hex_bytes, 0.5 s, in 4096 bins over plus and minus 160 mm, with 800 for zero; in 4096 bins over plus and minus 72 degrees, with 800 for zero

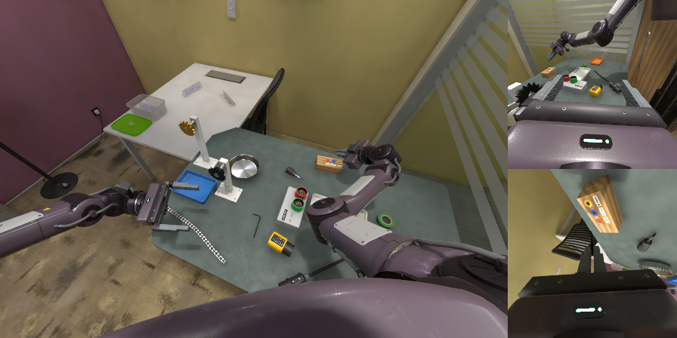R 378 605 562, -30 66 69, -62 42 -67, 5. L -180 486 245, 100 8 -4, -5 9 -99, 110. Base. Head -11 52. Camera 748, 0 79 62, 100 0 0

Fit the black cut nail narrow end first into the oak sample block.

9FF6F88E68AA78AB96FFB8007FF804800800800000800800800800800
